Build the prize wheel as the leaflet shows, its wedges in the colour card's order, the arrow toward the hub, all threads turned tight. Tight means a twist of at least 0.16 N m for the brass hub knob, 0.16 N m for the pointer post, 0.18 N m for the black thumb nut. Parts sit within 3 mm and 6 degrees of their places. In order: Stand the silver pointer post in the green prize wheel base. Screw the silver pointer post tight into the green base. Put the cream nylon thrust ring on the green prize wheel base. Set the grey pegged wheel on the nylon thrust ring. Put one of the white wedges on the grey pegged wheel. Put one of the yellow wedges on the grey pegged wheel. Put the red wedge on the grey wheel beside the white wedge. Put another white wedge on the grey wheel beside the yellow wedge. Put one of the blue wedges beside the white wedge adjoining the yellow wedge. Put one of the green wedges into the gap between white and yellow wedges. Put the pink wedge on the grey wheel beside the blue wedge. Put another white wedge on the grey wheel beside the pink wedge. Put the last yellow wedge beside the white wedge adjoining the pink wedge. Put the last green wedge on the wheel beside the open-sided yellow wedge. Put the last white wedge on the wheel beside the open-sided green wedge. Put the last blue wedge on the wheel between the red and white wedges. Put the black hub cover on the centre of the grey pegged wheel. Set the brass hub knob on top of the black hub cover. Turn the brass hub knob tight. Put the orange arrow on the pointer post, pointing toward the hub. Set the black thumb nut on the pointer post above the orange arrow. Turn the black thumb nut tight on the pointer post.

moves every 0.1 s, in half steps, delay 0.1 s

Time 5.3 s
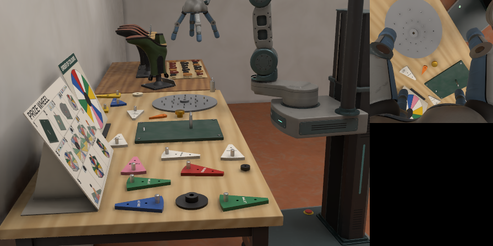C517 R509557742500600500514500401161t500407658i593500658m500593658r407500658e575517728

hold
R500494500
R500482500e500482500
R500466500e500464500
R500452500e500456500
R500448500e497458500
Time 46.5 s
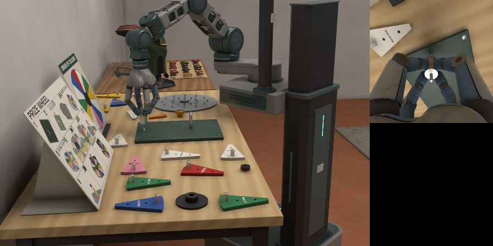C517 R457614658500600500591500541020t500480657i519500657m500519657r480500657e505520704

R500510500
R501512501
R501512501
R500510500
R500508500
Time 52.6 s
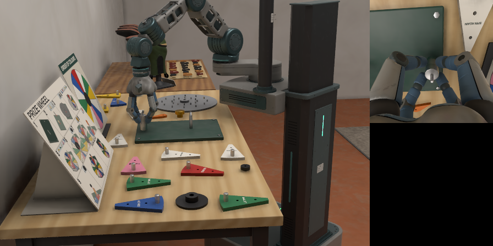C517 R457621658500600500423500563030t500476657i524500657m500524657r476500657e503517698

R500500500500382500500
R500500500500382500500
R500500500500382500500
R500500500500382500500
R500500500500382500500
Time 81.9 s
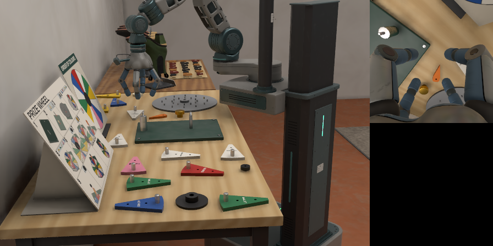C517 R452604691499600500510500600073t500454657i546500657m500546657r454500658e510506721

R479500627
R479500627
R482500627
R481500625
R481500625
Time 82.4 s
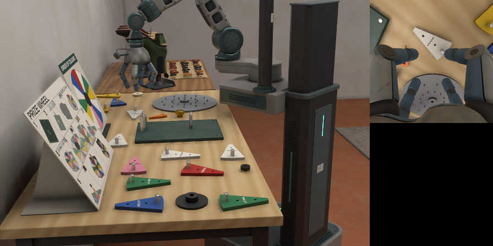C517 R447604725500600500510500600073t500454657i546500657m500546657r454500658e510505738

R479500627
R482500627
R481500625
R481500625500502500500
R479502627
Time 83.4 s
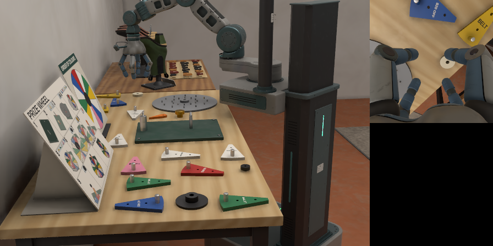C517 R437606792500600499510501599073t500454657i546500657m500546657r454500658e502518770

R491552558
R495548530
R497532508
hold
R500502500
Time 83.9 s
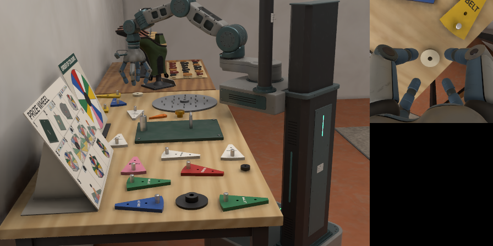C517 R435618806500600499510501599073t500454657i546500657m500546657r454500658e497528778

hold
hold
R501510499
R504526499
R507540499501500499500
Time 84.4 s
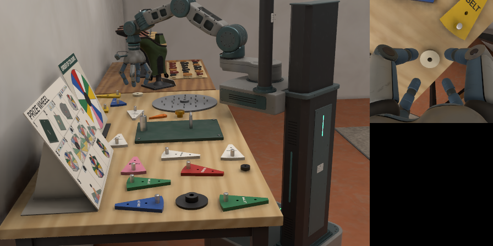C517 R436620806500600500510500599073t500454657i546500657m500546657r454500658e497528778

R507546499
R504542499
R500532500
R500522500
R500514500
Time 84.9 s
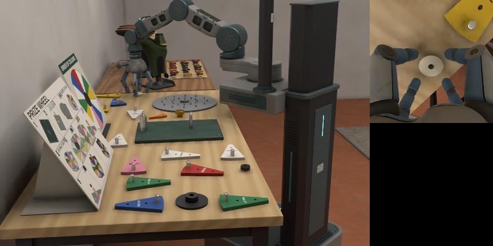C517 R437630806501600500511500599073t500454657i546500657m500546657r454500658e495532779

hold
hold
R500500500
R500504500
R500506500500502500500
R500508500
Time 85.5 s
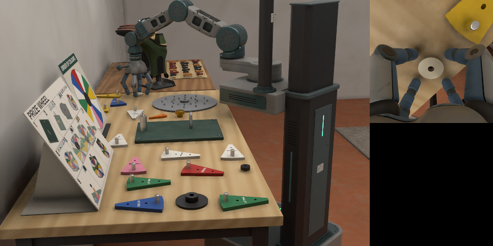C517 R437632806500600500511500599073t500454657i546500657m500546657r454500658e495533779

R501508499
R501510499
R500500500
hold
hold
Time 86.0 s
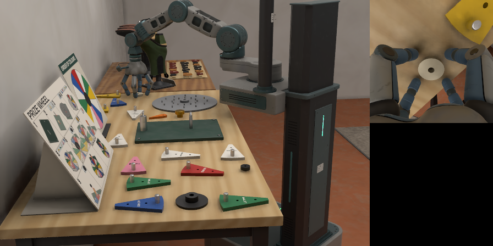C517 R437632806500600500511500599073t500454657i547500657m500546657r454500657e494534779

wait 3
Rt500504500i495500500m500495500r505500500
hold
Rt500504500r505500500
Rt500504500i496500500m500495500r505500500
Rt500504500i496500500m500495500r505500500
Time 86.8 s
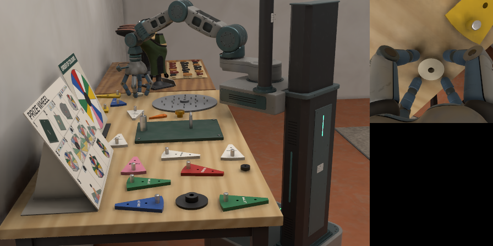C517 R437632806500600500511500599065t500458657i542500657m500542657r458500657e494534779

Rt500504500i496500500r505500500
Rt500504500i496500500m500496500r505500500
Rt500504500i496500500m500496500r505500500
Rt500504500i496500500m500496500r505500500
Rt500504500i496500500m500496500r505500500
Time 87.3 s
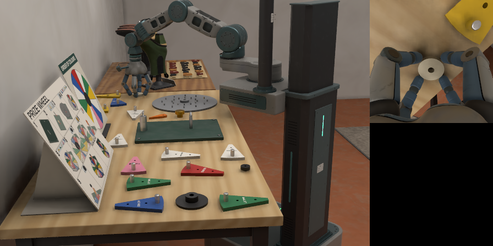C517 R437632806500600500511500599053t500464657i537500657m500536657r464500657e494534779

Rt500501500i496500500m500499500r505500500
Rt500499500i499500500m500501500r501500500
Rt500502499i496500499m500495498r505500498
Rt500506498i492500497m500490497r510500496
Rt500509498i488500496m500486496r514500495
Rt500508498i488500496m500488496
R500496500
R501480499
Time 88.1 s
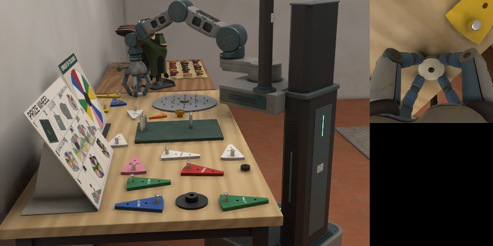C517 R437632806500600500511500599047t500467657i533500657m500533657r467500657e494534779

R504462493
R514454474
R523456448
R536462419500502500500
R547470398
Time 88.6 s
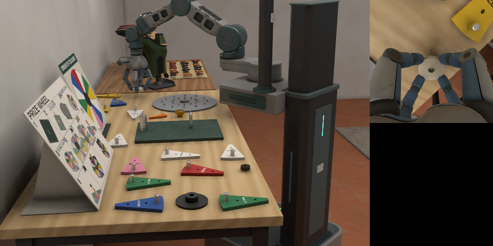C517 R439624801500600500511500599047t500467657i533500657m500533657r467500657e498525775

R550478387499502499500
R552484383499502499500
R553488384499504499500
R554490383
R554492383499502499500
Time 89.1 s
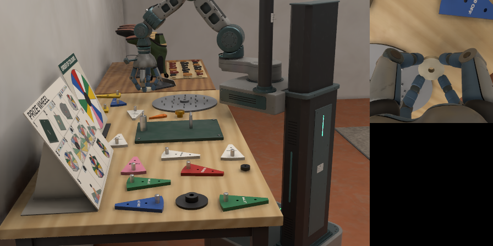C517 R452618771499600501514500599047t500467657i533500657m500533657r467500657e508509760

R553490381499502499500
R553490381499502499500
R554490383499502499500
R553490384
R553490384499502499500
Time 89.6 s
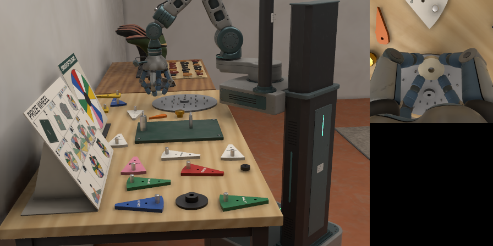C517 R466616740499600500516500599047t500467657i533500657m500533657r467500657e519501744

R552490383e528490457
R553490381500502500500
R554490383500504500500
R553492381
R552492383499502499500
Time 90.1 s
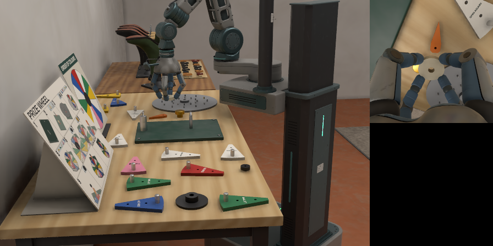C517 R480613708499600500518500598047t500467657i533500657m500533657r467500657e527498731

R552490383
R554490383499502499500
R552490386
R546490397
R539492413500502500500
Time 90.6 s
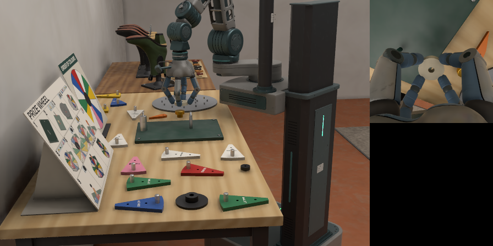C517 R494611677499600500520500598047t500467657i533500657m500533657r467500657e530497716

R532494434
R523496454
R512498472
R506500483499500499500
hold
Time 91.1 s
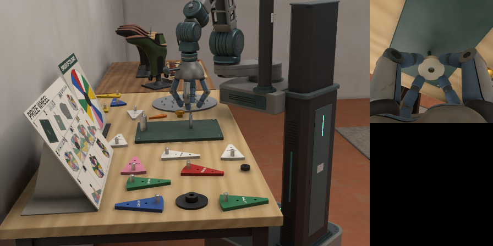C517 R501609660499600500521500598047t500467657i533500657m500533657r467500657e532498707

R501498499
hold
hold
hold
R499504501
R499510501t500507497m501488496r511500496
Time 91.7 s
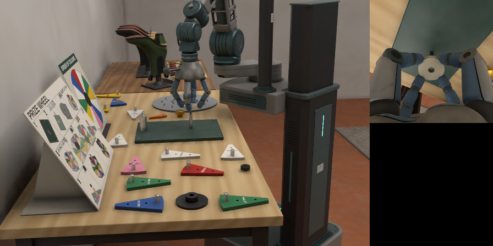C517 R501609659500600500521500598047t500467657i533500657m500533657r467500657e532498706

R499512501
R499512501
R500510500
R500510500
R500512500
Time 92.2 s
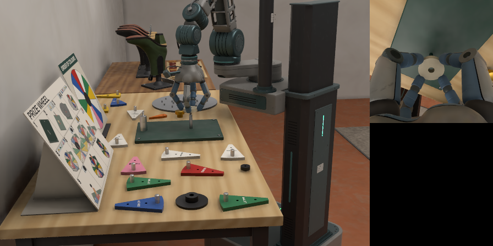C517 R501612660500600500521500598047t500467656i533500657m500533657r467500657e530498705

R500512500
R501510501
R501510501
R500512500
R500512500
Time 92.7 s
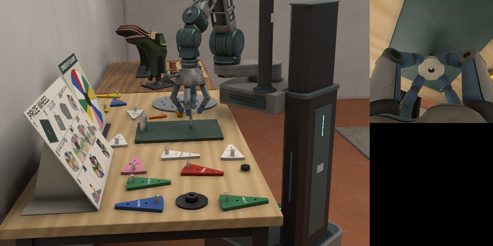C517 R501615660500600500521500598047t500467656i533500657m500533657r467500657e529499703

R500510500
R500510500
R500510500
R500512500
R500510500
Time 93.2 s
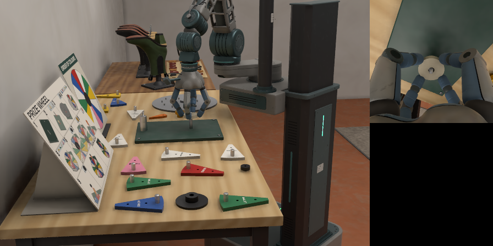C517 R501618660500600500521500598047t500467656i533500657m500533657r467500657e528500701

R500510500
R500510500
R501512501t500507498m501488496
R500512500m501488496
R500510500m501488496
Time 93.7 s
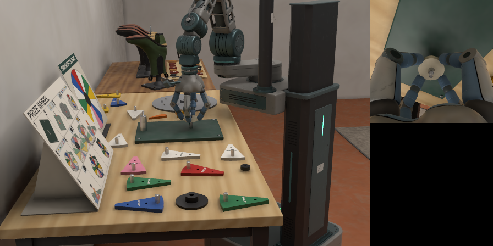C517 R501621660500600500521500598047t500467656i533500657m500533657r467500657e527501699

R500510500m501488496
R501512501m501488496
R500512500m501488496
R500510500m501488496
R500510500m501488496
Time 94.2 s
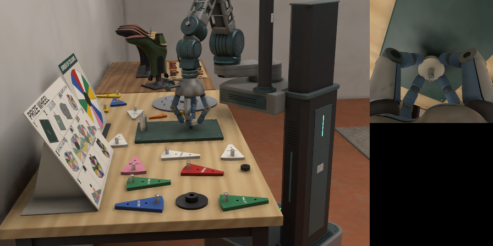C517 R501624660500600500521500598047t500467656i533500657m500533657r467500657e525502696

R501512501m501488496
R500512500m501488496
R500510500m501488496r511500497
R500510500m501488496
R500510500m501488496
